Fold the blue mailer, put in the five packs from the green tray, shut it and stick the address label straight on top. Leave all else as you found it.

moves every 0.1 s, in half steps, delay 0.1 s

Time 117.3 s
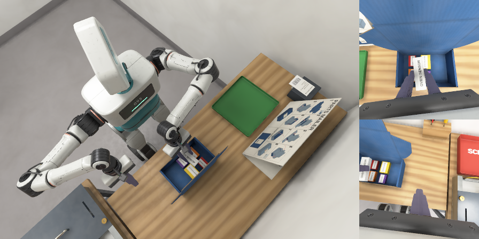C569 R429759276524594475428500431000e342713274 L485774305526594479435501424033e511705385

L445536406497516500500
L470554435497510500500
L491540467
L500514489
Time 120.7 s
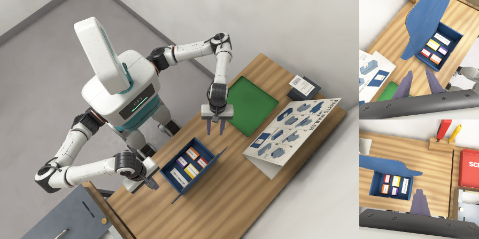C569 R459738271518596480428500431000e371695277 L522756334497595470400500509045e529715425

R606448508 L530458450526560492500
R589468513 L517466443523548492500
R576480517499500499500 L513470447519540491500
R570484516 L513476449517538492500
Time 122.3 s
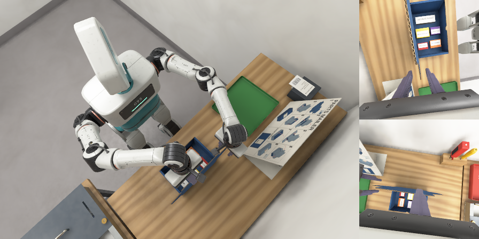C569 R494731276518597481428500431000e412693294 L530759313497600503432496573045e511713380

R487516512 L500500500
R485518514 L500502497500500500461
R482520516
R480522519 L501502499
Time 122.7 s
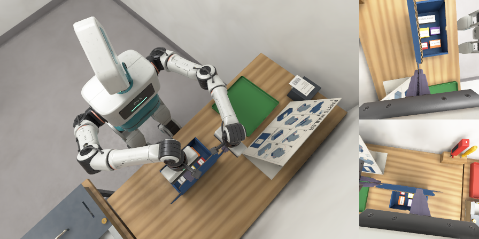C569 R491731279519596480428500431000e408692292 L530759314498600502432497573003e512713381

R477528522
R475534523e472496485
R475538523
R478544521
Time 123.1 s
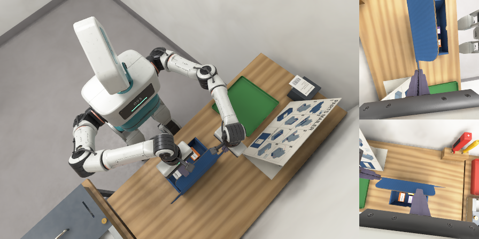C569 R486735284519596480428500431000e402690289 L530759313498600502432498573002e513713382

R482548516
R486550511
R491552505
R496554501
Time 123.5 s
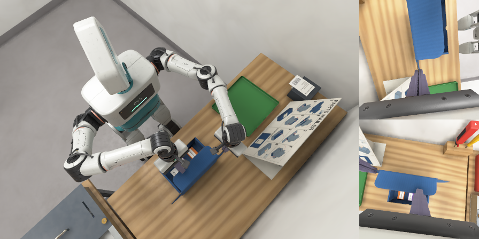C569 R482743288518596481428500431000e398691285 L530759313498600502431497573002e512713381

R500554497
R506548492
R506542492
R496530504
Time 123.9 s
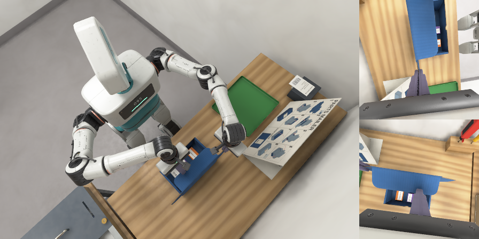C569 R482754288518597481428500431000e397695282 L530759313498600502431497573002e512713382

R480512516
R464476512
R452448496501494499500
R439442467500470497500
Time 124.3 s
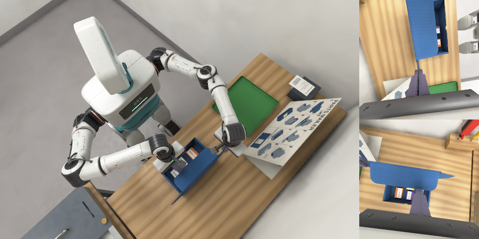C569 R477752290519596481428500430000e394695281 L530759313498600502432497573002e512713382

R430452445499446496540e399520466
R431470433499432493540e395540461
R436484429499426493540e405556463
R441494429499424493540e424558472
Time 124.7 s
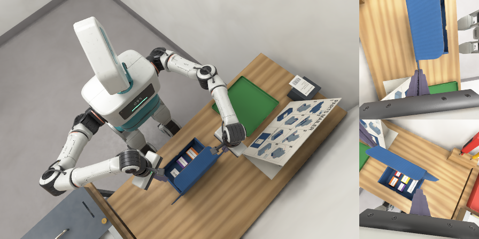C569 R462743277530595490463502407000e373699274 L530759313498600502432497573002e512713382

R453496432499422496540e454544483
R486496444494424508540e517516492
R523498457491428520540
R552502471486432529538
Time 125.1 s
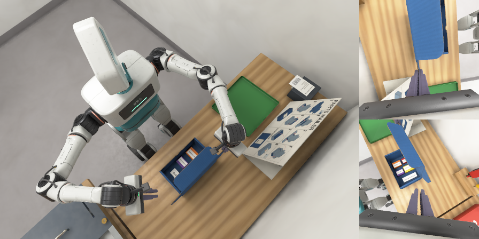C569 R455742263529595506520500402019e365708270 L530759313498600502432497573002e513713382

R566504477485436533500
R566528482485444531500
R557560485486450526500
R536576488490468518500
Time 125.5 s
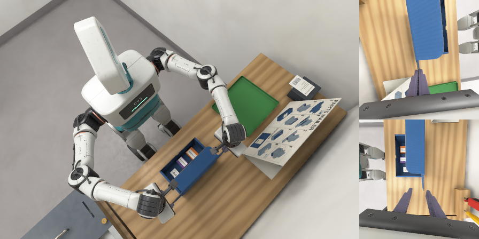C569 R468746258504600506562502421046e396704276 L530759313498600502432497573002e512713381

R514578498
R503552500
R500518500
hold
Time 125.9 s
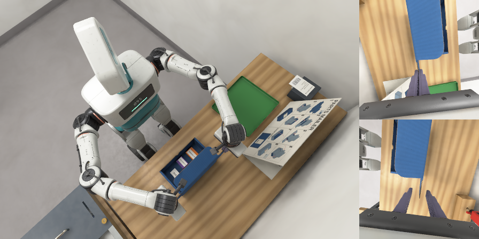C569 R471759257498600503569504427046e403710276 L530759313498600502432497573002e512713381

hold
R503500500500498500497 L500502500500500500508
hold
hold
hold
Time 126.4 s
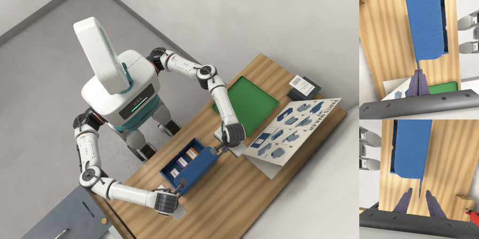C569 R471759258498600503569503428046e403710276 L530759313498600502432497573002e512713382

R500500500500502500497
hold
R500500500500500500497
hold
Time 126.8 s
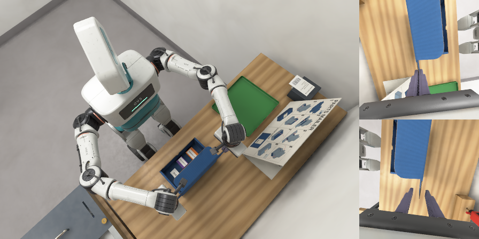C569 R471759258498600503569503427040e403710276 L530759313498600502432497573002e512713382

R500500500500500500497
hold
R500500500500500500497
hold
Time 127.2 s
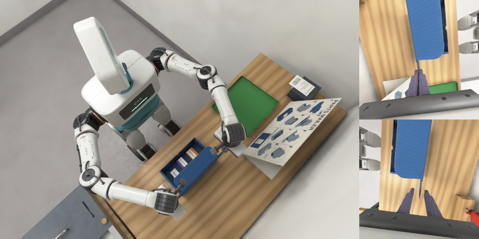C569 R471759258498600503569503427034e403710276 L530759313498600502432497573002e512713382

R500500500500500500497
hold
R500500500500500500497
hold
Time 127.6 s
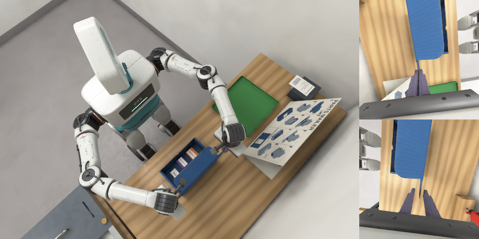C569 R471759258498600503569503427028e403710276 L530759313498600502432497573002e512713381

R501500499500500500497
hold
R500502500500500500497
hold
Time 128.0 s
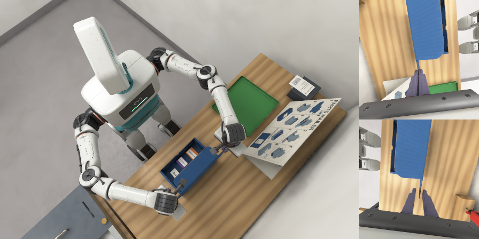C569 R471759258498600503569503427022e403710276 L530759313498600502432497573002e512713381

R500500500500500500497
hold
R501500501500500500497
hold
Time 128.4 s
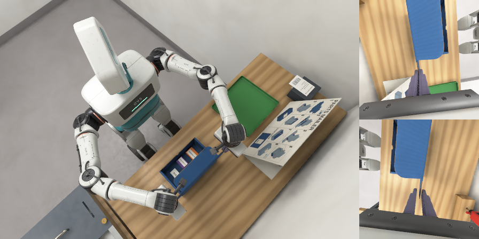C569 R471759258498600503569503427016e402710276 L530759313498600502432497573002e512713382

R500500500500500500497
hold
R500500500500500500497
hold
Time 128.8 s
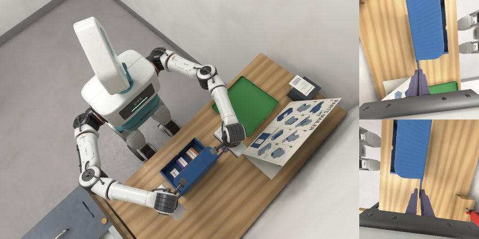C569 R471759258498600503569503427010e402710276 L530759313498600502432497573002e512713382

R500500500500500500497
hold
L501502501500498500500
R497500503499512501500 L497502506500486500500
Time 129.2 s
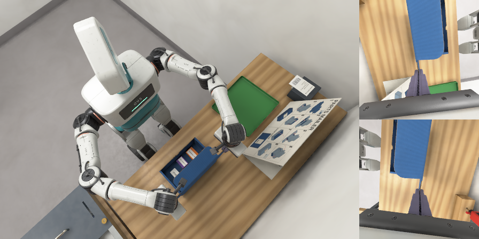C569 R471759258498600502569503427002e402710276 L530759313498600502432497573002e512713381

R494500508497528500500 L491502508500470497500
R488500517497550500508 L483500514500450497500
R486500526500570503500e479484498 L475500515501430499500
R489500532508582506500 L468500513504416507500
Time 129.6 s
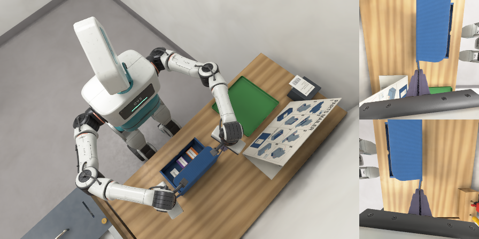C569 R470759260499600501551501414002e399710275 L528759315499600501417499556002e515712385

R493500537520588506500 L462500509505410520500
R500500541534592501500 L460502502502410534500
R507500540541592494508 L461502496496410542508e527518535
R510502537539586486508 L462502492487414539508
